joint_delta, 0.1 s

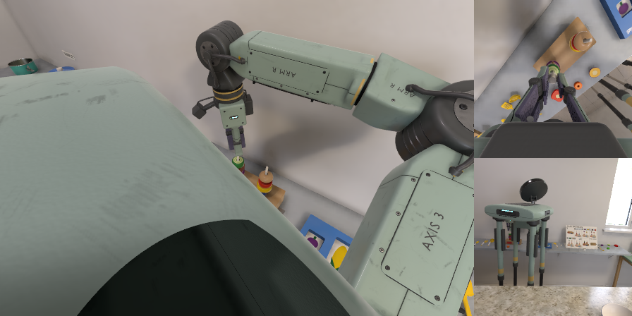R joints -10 114 -80 104 -69 99 -39, 436 412 181, 11 -5 -99, -42 -91 0, 16. Torso joints 618. Base. Camera 202 68 550, 40 59 -70, 83 -56 0

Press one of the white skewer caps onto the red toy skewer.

R501497496504497496502485
